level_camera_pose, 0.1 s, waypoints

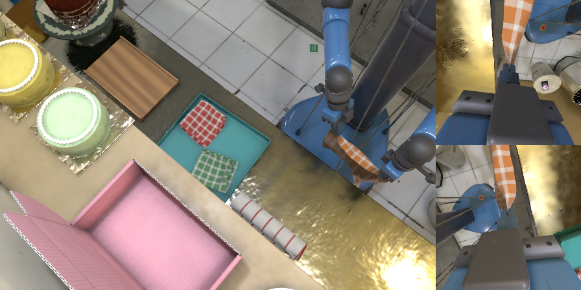R 333 1158 445, 17 92 -35, -74 -11 -66, 2. L 465 1163 294, -5 100 -5, 74 7 67, 2. Base. Camera 2078, -5 94 33, 100 5 0
R583790361517592465426489434002 L616791324495600495574507567002 B500500500

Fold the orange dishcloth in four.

R583792361519592467426492434003 L616793323497600497574505567002
